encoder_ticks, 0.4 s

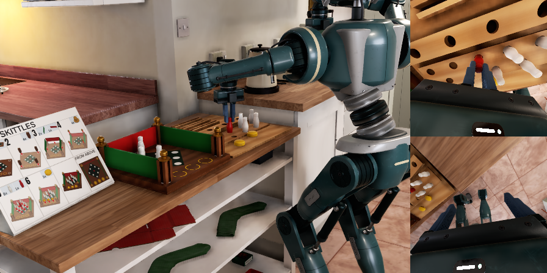R joints 120 41 -93 109 -63 98 -111, 389 -150 1048, 0 0 -100, 0 -100 0, 110. L joints 68 60 -77 111 -102 88 43, 419 270 801, 0 0 -100, -12 -99 0, 16. Torso joints 308. Base. Camera -1144 1167 1295, 85 -43 -30, -46 -89 -4
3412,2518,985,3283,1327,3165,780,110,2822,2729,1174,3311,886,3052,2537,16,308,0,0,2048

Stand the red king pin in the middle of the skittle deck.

3412,2518,985,3283,1327,3165,780,110,2848,2734,1193,3323,913,3087,2541,10,308,0,0,2048
